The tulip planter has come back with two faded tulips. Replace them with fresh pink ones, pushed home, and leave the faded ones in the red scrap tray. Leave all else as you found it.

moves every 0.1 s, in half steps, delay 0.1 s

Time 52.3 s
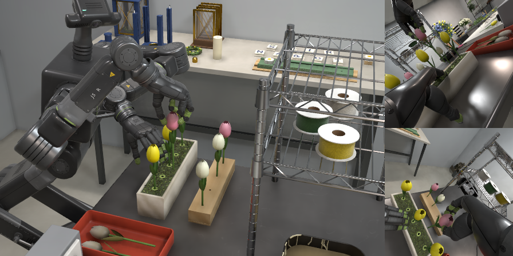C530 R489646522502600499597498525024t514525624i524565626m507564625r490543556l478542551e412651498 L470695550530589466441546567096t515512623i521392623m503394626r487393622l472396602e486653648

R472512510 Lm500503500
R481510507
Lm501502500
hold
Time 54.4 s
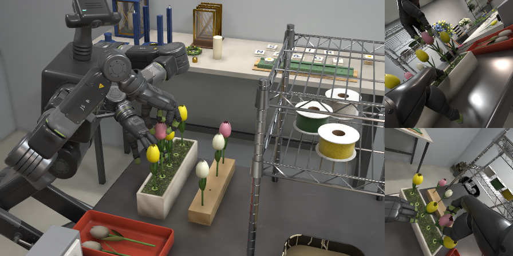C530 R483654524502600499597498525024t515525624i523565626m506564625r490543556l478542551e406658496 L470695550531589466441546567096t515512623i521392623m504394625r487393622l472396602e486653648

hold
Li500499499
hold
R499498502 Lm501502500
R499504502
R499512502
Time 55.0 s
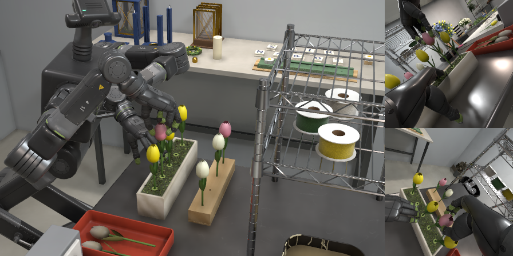C530 R483655524502600499597498525024t515525624i523565626m506564625r490543556l478542551e406658496 L470695550531589466441546567096t515512623i521392623m504394625r487393622l472396602e486653648

R499516502 Lm500502500
R499516502 Li500498499
R499514502
R501514502
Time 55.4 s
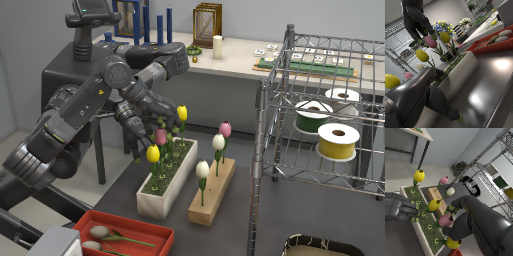C530 R483659524502600499597498525024t515525624i523565626m506564625r490543556l478542551e405660496 L470695550531589466441546567096t515512623i521392623m504394625r487393622l472396602e486653648

R501512502
R499510502
R499508502
R499506502
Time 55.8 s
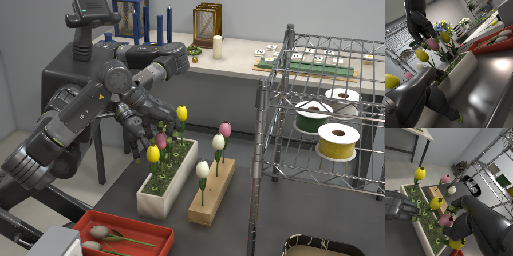C530 R483662524502600499597498525024t515525624i523565626m506564625r490543556l478542551e404662496 L470695550530589466441546567096t515512623i521392623m504394625r487393622l472396602e486653648

R501506502
R501506502
Lm500502501
hold
Lm500503501
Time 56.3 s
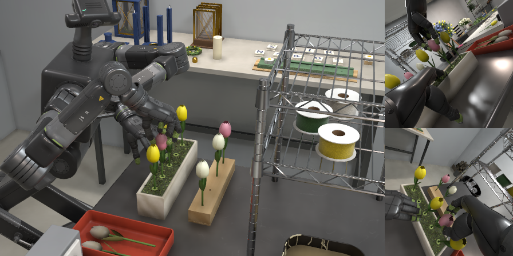C530 R483663524502600499597498525024t515525624i523565626m506563625r490543556l478542551e403663496 L470695550531589466441546567096t515512623i521392623m504393625r487393622l472396602e486653648

Li500499499
hold
R498506501
R498508501
hold
R501508502
hold
Rt502522494m500492497
L498500501
L494492502
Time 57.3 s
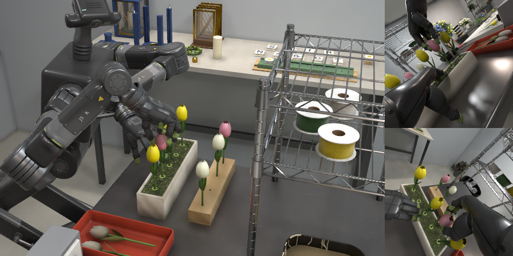C530 R483663524503600499597498525024t515525624i523565626m506563625r490543556l478542551e403663496 L470695550531589466441546567096t515512623i521392623m504393625r487393622l472396602e486653648

R500506500 L491482505
R499504502 L485472514
R499500504 L484466527i500499500m500501500e501476512
R499498504 L488470540i500499500m500498499e506476521
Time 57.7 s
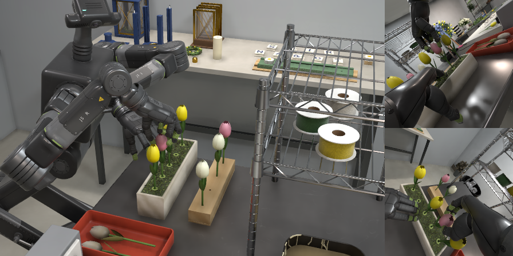C530 R483663524502600499597498525024t514525624i523565626m506564625r490543556l478542551e403663496 L467692551530589466441545567096t515512623i521395624m504396626r487393622l472396602e486652648

R499496504 L493476552e512484530
L497484557e513486534
L501488558m500499500e510474539
L507488556e507464544
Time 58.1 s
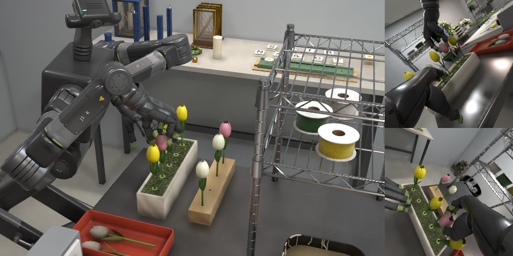C530 R483663524502600499597499525024t514525624i523565626m506564625r490543556l478542551e403663496 L466687562530589466441546567096t515512623i521394624m504394625r487393622l472396602e489648655

L509490558e508472545
L512494553e512486546
L513496548e514494546
L512498538e509500533
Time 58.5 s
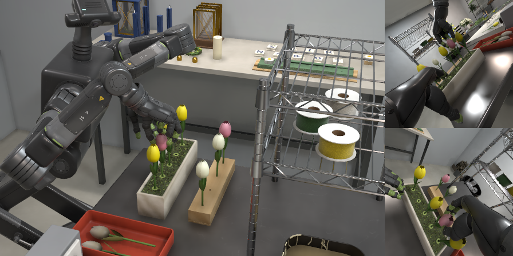C530 R483663524502600499597498525024t514525624i523565626m506564625r490543556l478542551e403663496 L469686573530589466441546567096t515512623i521394624m504393625r487393622l472396602e491642665

L510498528e507500525
L505498517
hold
hold
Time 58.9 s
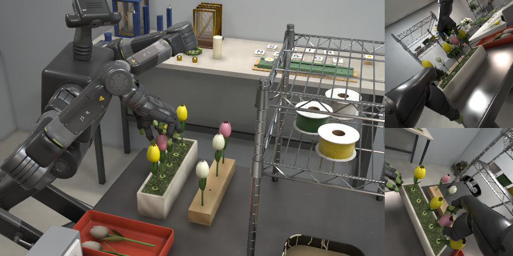C530 R483663524502600499597498525024t514525624i523565626m506564625r490543556l478542551e403663496 L471686578530589466441545567096t515512623i521394624m504393625r487393622l472396602e493642671

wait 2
R497496503
R497494503
R499492502
R499490502
hold
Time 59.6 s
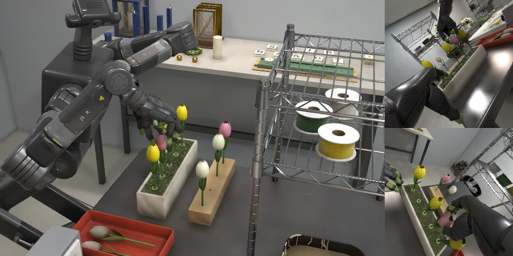C530 R483662524502600499597498525024t514525624i523565626m506564625r490543556l478542551e403663496 L471686578530589466441545567096t515512623i521394624m504393625r487393622l472396602e493642671

hold
Rt501521493i499488496
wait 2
R499498502
R499500502
R499502502
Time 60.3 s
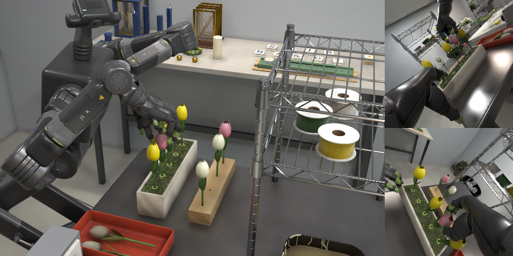C530 R483662524502600499597498525024t514525624i524565625m506564625r490543556l478542551e403663496 L471686578530589466441545567096t515512623i521394624m504393625r487393622l472396602e493642671

R499502502
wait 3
Rt501516496i498491497m500493497
Rt500505499i499497499m500498499
Rt500499500i500501500m500501500
